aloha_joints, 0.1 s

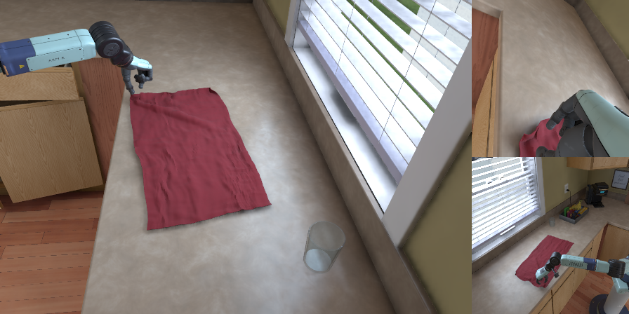R joints 52 -60 112 55 74 60 -34, -163 734 970, 0 0 -100, -31 95 0, 15, tips 15 26 124, 15 68 125, 6 43 74, -10 40 66, -21 39 60. Camera 808 187 1614, -51 56 -65, 70 72 7
[0.901, -1.053, 1.951, 0.954, 1.288, 1.043, -0.597, 0.16, 0.015, 0.026, 0.124, 0.015, 0.068, 0.125, 0.006, 0.043, 0.074, -0.010, 0.040, 0.066, -0.021, 0.039, 0.060]

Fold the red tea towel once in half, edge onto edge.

[0.902, -1.060, 1.955, 0.955, 1.292, 1.035, -0.599, 0.16, 0.015, 0.025, 0.124, 0.016, 0.069, 0.125, 0.006, 0.043, 0.075, -0.010, 0.040, 0.066, -0.021, 0.039, 0.060]
